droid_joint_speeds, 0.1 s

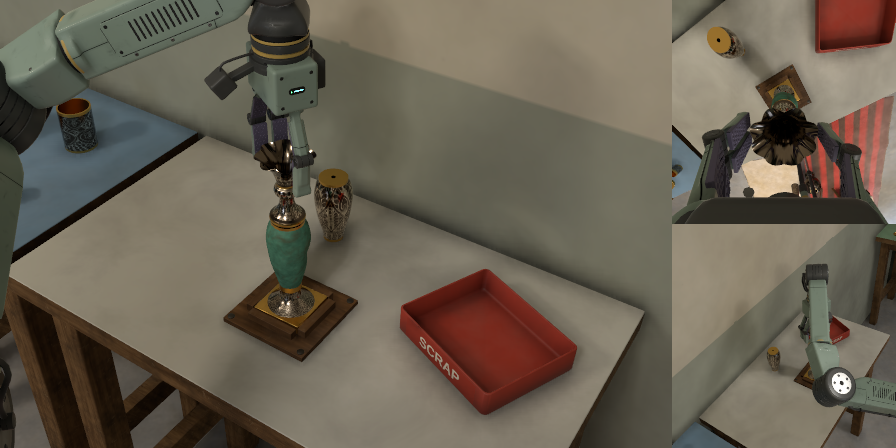R joints -47 110 64 93 66 114 152, 685 -25 1045, 0 0 -100, -46 -89 0, 83. Torso joints 576. Base. Camera 58 -570 1604, 63 47 -62, 60 -80 0

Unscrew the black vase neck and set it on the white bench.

[0.00, 0.00, 0.00, 0.00, 0.01, 0.00, 0.01, 0.64, 0.000, 0.000, 0.000, 0.00]
